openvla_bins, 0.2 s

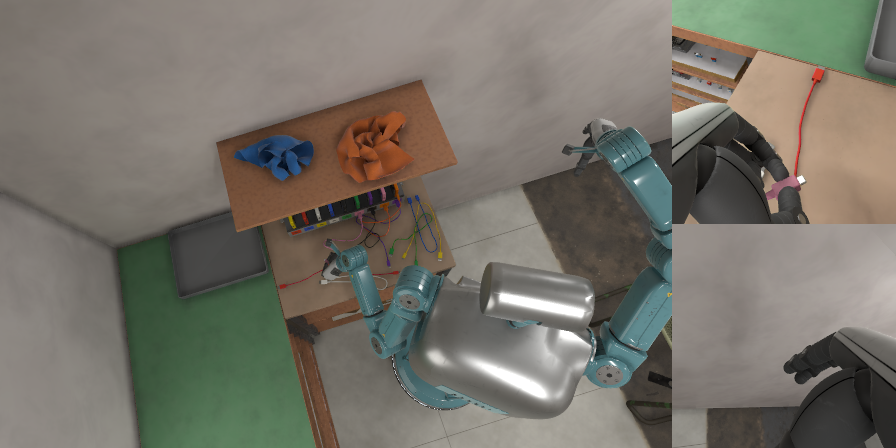R 599 -176 1066, 9 33 94, 38 -88 27, 96, tips 15 -12 123, 21 106 124, 4 106 125. L -29 135 1615, -16 -30 94, 42 -88 -21, 2, tips 18 -35 106, 18 -58 108, 7 -45 63. Base. Camera 1653, -9 -33 -94

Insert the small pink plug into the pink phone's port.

128 128 128 128 128 128 255 128 128 128 128 128 128 128 128 128 128 126 125 133 139 154 0 129 127 128 128 130 127 128 128 128 128 128 128
